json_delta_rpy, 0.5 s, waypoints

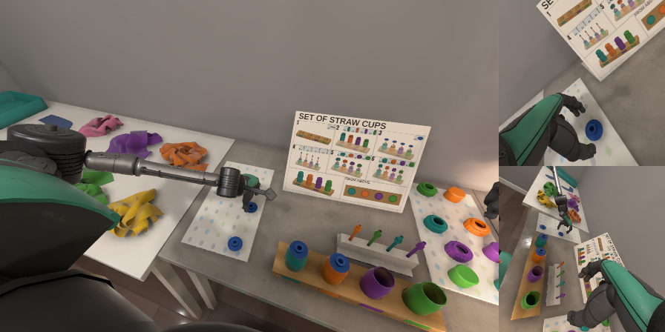R 433 -272 323, 3 0 -100, 38 92 1, 65, tips 15 7 125, 24 87 126, 7 86 125, -10 40 66, -21 39 60. L 455 235 59, 2 -1 -100, -99 -13 -1, 61, tips 15 -9 125, 24 -84 126, 6 -85 125, -10 -40 66, -21 -39 59. Base. Head 28 42. Camera 80 39 615, 64 34 -68, 46 -89 -1

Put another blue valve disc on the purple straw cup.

{"right": {"position": {"x": -0.2, "y": 0.1, "z": -0.3}, "grip": 0.68, "thumb": {"thumb_x": 0.1, "thumb_y": -0.3, "thumb_z": 0.0}, "index": {"index_x": 0.0, "index_y": 0.7, "index_z": 0.0}, "middle": {"middle_x": 0.0, "middle_y": 0.2, "middle_z": 0.0}, "ring": {"ring_x": -0.1, "ring_y": 0.4, "ring_z": -0.9}, "little": {"little_x": 0.3, "little_y": 0.0, "little_z": 0.0}}, "left": {"position": {"x": 4.8, "y": -0.3, "z": -28.8}, "grip": 0.58, "thumb": {"thumb_x": 0.1, "thumb_y": -0.1, "thumb_z": 0.0}, "index": {"index_x": 0.0, "index_y": 1.1, "index_z": -1.0}, "middle": {"middle_x": 0.0, "middle_y": 2.3, "middle_z": 0.0}, "ring": {"ring_x": 0.0, "ring_y": 0.0, "ring_z": 1.0}, "little": {"little_x": 0.0, "little_y": 0.0, "little_z": 1.0}}, "base": {"forward": -0.1, "left": 0.0, "turn_left": 0.0}}
